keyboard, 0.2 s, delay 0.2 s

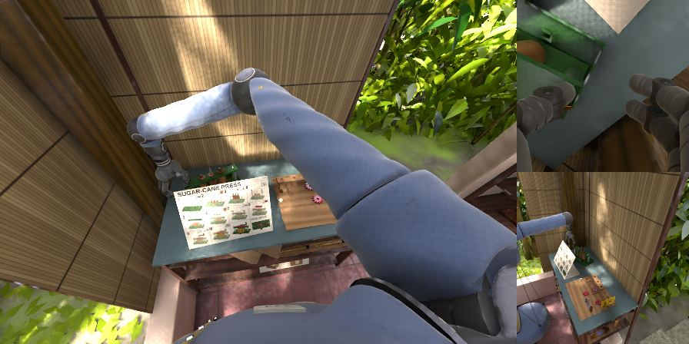R -409 695 552, 2 100 -1, -61 1 -79, 55, tips 0 -41 177, 15 37 178, -15 37 178. Base. Head -13 46. Camera 862, 0 72 69, 100 0 0

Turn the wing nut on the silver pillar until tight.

> a7 w16 e1 x4
